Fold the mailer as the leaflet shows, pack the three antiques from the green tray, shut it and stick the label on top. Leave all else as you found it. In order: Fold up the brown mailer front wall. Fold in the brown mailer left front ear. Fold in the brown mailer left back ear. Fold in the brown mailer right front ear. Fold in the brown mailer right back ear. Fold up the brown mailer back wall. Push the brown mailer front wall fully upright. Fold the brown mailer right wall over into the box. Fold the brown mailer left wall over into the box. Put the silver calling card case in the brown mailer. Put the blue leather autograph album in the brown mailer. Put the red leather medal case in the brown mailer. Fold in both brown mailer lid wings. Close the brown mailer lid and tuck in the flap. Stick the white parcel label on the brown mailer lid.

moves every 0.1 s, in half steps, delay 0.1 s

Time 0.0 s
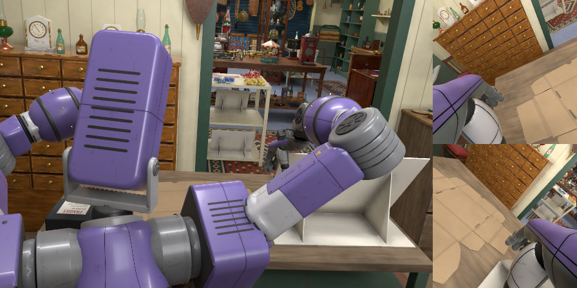C519 R550608498500600500465500594096t515488623i521606624m504606625r487607622e566549403 L432605509500600500535500406096t515512623i521394624m504394625r487393622e386582440

hold
E508501
E527505
E557511
E589517
E619522
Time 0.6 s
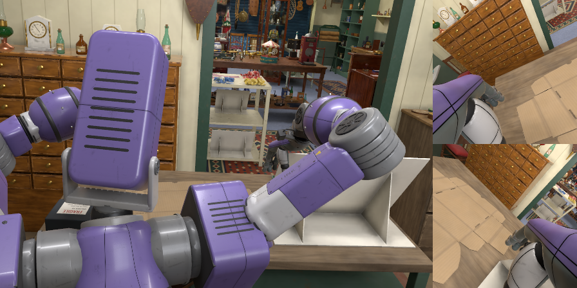C519 R550608498500600500465500594096t515488623i521606624m504606625r487607622e566549403 L432605509500600500535500406096t515512623i521394624m504394625r487393622e386582440

E640526
E654529
E660530
E655529
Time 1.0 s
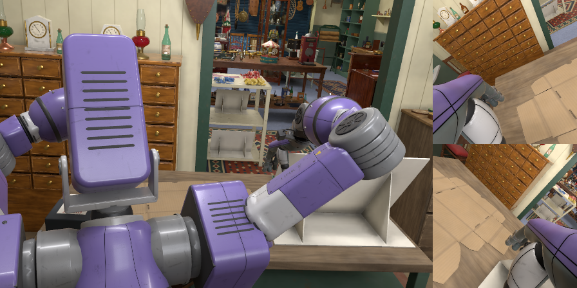C519 R550608498500600500465500594096t515488623i521606624m504606625r487607622e566549403 L432605509500600500535500406096t515512623i521394624m504394625r487393622e386582440

E642527
E620523
E591517
E556510
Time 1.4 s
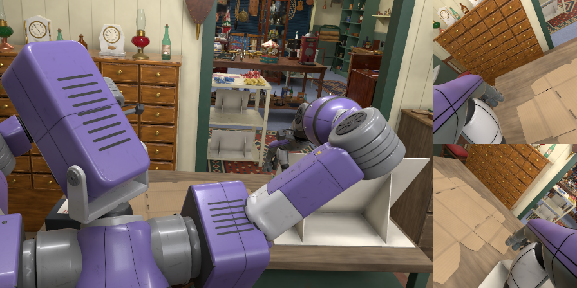C519 R550608498500600500465500594096t515488623i521606624m504606625r487607622e566549403 L432605509500600500535500406096t515512623i521394624m504394625r487393622e386582440

hold
hold
hold
hold
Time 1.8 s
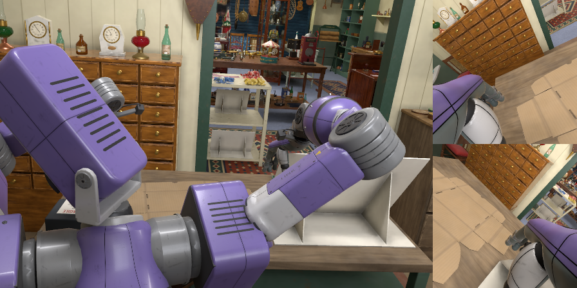C519 R550608498500600500465500594096t515488623i521606624m504606625r487607622e566549403 L432605509500600500535500406096t515512623i521394624m504394625r487393622e386582440

hold
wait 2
R500494500e494488500 L500494500
R500484500e484468500 L500482500e506506507
R501470498e479450499 L501468498e511506510
